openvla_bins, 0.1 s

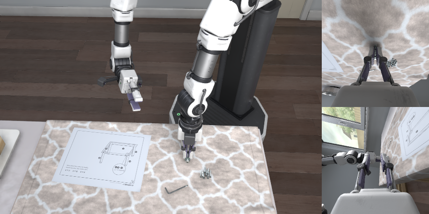R -80 -15 1014, 33 69 -64, -21 72 66, 29. L 87 151 993, 0 76 65, 99 7 -8, 5. Camera 1598, -2 -68 -74

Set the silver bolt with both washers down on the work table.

128 128 128 128 128 128 78 128 128 128 128 128 128 0
